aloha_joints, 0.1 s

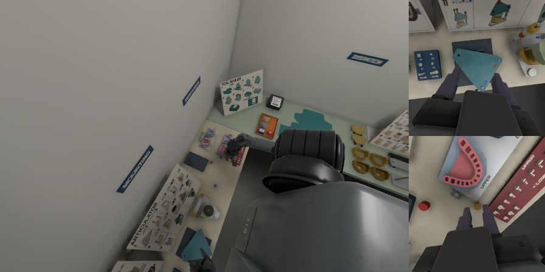R joints -32 30 8 86 -43 -45 88, 174 -442 49, 0 0 -100, -72 -70 0, 25. L joints 31 35 -140 113 68 -63 51, 126 147 145, 41 -10 -91, -26 -97 -1, 67. Torso joints 743. Base. Camera 188 -58 1018, 21 -43 -88, -90 -43 0
[0.536, 0.609, -2.450, 1.971, 1.190, -1.092, 0.895, 0.71, -0.556, 0.515, 0.146, 1.495, -0.757, -0.782, 1.540, 0.27, 0.743, 0.000, 0.000, 0.000]

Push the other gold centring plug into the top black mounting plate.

[0.537, 0.611, -2.450, 1.972, 1.186, -1.092, 0.898, 0.71, -0.553, 0.514, 0.141, 1.488, -0.750, -0.779, 1.535, 0.27, 0.743, 0.000, 0.000, 0.000]
